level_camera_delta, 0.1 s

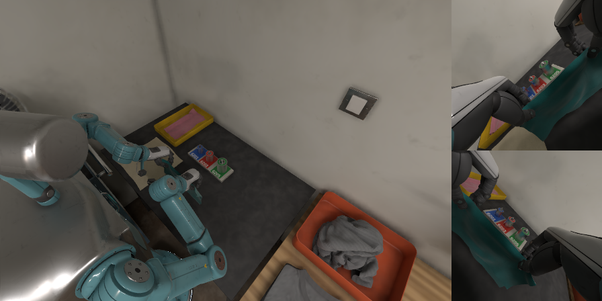R -125 759 452, 8 99 12, 58 -14 80, 0, tips 15 39 124, 21 53 126, 4 53 125. L -253 760 563, 10 99 9, -71 14 -69, 0, tips 15 -41 123, 21 -56 125, 4 -57 124. Base. Camera 903, 1 76 65, 100 -1 0

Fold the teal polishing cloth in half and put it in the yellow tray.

R505482516503496498500t501511496i499492497m500496498 L501482511501498497499t501494498i500505499m500502499
